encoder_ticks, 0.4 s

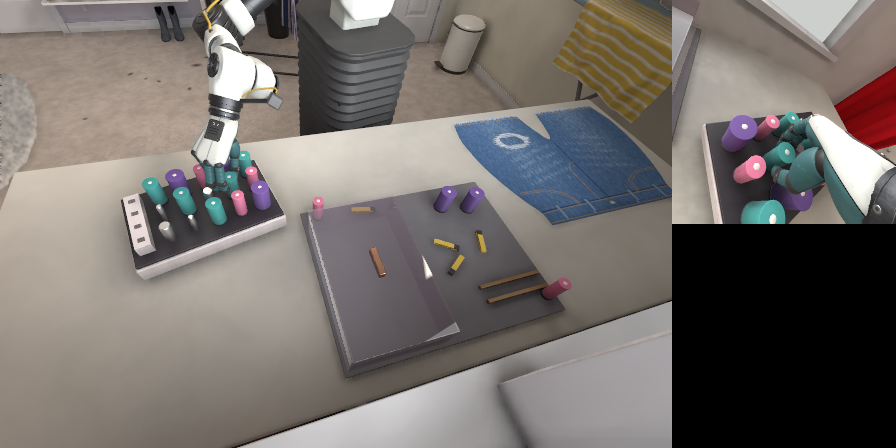R joints 13 64 98 33 -74 55, 488 -589 96, 4 -1 -100, 70 -71 4, 24, tips 15 29 124, 24 71 126, 6 66 125, -10 43 56, -22 42 51. Torso joints 227. Base. Camera 1000 -625 621, -49 31 -82, 45 89 8
2197,2771,3166,2425,1204,2679,24,15,29,124,24,71,126,6,66,125,-10,43,56,-22,42,51,227,0,0,2048

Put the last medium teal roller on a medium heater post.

2194,2770,3166,2423,1208,2680,24,16,29,124,24,70,125,6,66,124,-10,44,56,-21,41,52,227,0,0,2048
